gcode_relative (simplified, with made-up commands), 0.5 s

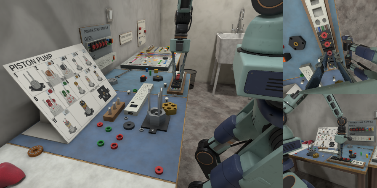R 333 -265 61, -1 15 -99, -99 -12 0, 20. Base. Camera 158 589 368, 37 -82 -44, -92 -40 -3

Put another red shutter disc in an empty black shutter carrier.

G91 G1 X0.0 Y-0.7 Z-6.5 A0.0 B0.0 C0.0 S12.4
